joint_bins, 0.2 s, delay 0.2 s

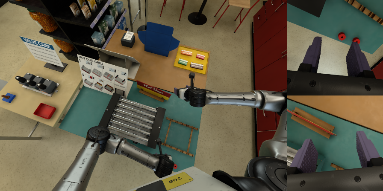R joints 46 70 -87 127 12 -61 -93, 417 -331 300, 61 -6 -79, -10 -99 0, 68. L joints 40 -2 -121 115 28 -91 -69, 84 -85 199, 7 -10 -99, -33 -94 7, 45. Torso joints 619. Base. Head -17 69. Camera 213 -17 942, 34 -11 -93, -29 -96 0

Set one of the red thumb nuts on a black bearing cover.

128 128 128 128 128 128 128 185 107 121 124 96 122 138 138 123 128 128 128 128 128 128
